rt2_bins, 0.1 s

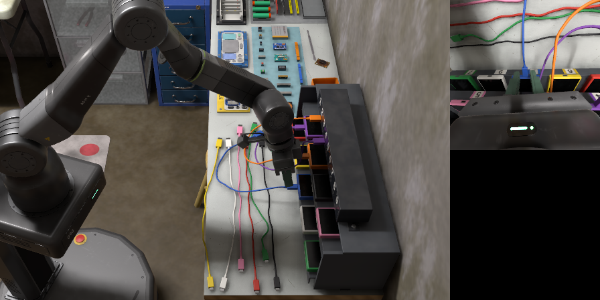R 647 220 87, 24 -1 -97, -33 94 -9, 22. Camera 757 -610 1158, -21 62 -76, 95 32 0

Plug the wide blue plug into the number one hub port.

0 122 130 146 128 129 134 204
